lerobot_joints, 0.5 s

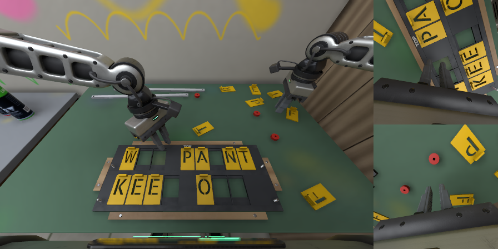R joints 106 59 -112 88 -81 82 -43, 477 -359 71, 0 1 -100, 94 -35 -1, 17. L joints 110 36 -115 121 -69 61 -52, 320 70 67, -17 -23 -96, -81 59 0, 17. Torso joints 387. Base. Head 0 50. Camera 117 0 396, 65 0 -76, 0 -100 0
{"right_j1.pos": 105.6, "right_j2.pos": 59.4, "right_j3.pos": -112.3, "right_j4.pos": 87.8, "right_j5.pos": -81.1, "right_j6.pos": 81.7, "right_j7.pos": -43.1, "right_grip.pos": 15, "left_j1.pos": 109.6, "left_j2.pos": 36.2, "left_j3.pos": -114.5, "left_j4.pos": 121.1, "left_j5.pos": -69.1, "left_j6.pos": 60.5, "left_j7.pos": -51.5, "left_grip.pos": 15, "t1.pos": 386.7, "forward.pos": 0.0, "left.pos": 0.0, "turn_left.pos": 0.0, "pan.pos": -0.1, "tilt.pos": 49.7}

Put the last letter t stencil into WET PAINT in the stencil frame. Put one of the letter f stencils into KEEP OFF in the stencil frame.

{"right_j1.pos": 97.9, "right_j2.pos": 52.4, "right_j3.pos": -110.7, "right_j4.pos": 53.0, "right_j5.pos": -77.4, "right_j6.pos": 81.3, "right_j7.pos": -62.6, "right_grip.pos": 15, "left_j1.pos": 118.1, "left_j2.pos": 20.6, "left_j3.pos": -121.0, "left_j4.pos": 117.9, "left_j5.pos": -78.7, "left_j6.pos": 52.2, "left_j7.pos": 25.4, "left_grip.pos": 15, "t1.pos": 385.4, "forward.pos": 0.1, "left.pos": 0.0, "turn_left.pos": 0.0, "pan.pos": -0.1, "tilt.pos": 49.7}
